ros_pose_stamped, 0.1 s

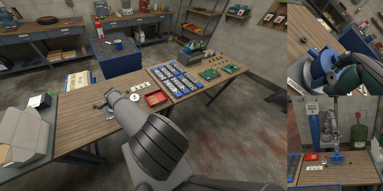R 417 136 135, 0 1 -100, 100 -6 0, 39, tips 12 14 104, 20 65 105, 6 65 105. Base. Camera 7 125 660, 56 -28 -78, -45 -89 0
pose: {position: {x: 0.4175, y: 0.1355, z: 0.1352}, orientation: {x: -0.729, y: -0.685, z: -0.004, w: 0.001}}
gripper: {position: 0.0386}
thumb: {thumb_x: 0.0121, thumb_y: 0.0136, thumb_z: 0.1044}
index: {index_x: 0.0198, index_y: 0.0646, index_z: 0.1052}
middle: {middle_x: 0.0056, middle_y: 0.0651, middle_z: 0.1050}
base: {forward: 0.0000, left: 0.0000, turn_left: 0.000}

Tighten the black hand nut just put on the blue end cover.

pose: {position: {x: 0.4177, y: 0.1352, z: 0.1310}, orientation: {x: -0.575, y: -0.818, z: 0.001, w: 0.000}}
gripper: {position: 0.0389}
thumb: {thumb_x: 0.0123, thumb_y: 0.0130, thumb_z: 0.1044}
index: {index_x: 0.0199, index_y: 0.0649, index_z: 0.1052}
middle: {middle_x: 0.0055, middle_y: 0.0658, middle_z: 0.1053}
base: {forward: -0.0001, left: -0.0001, turn_left: 0.000}
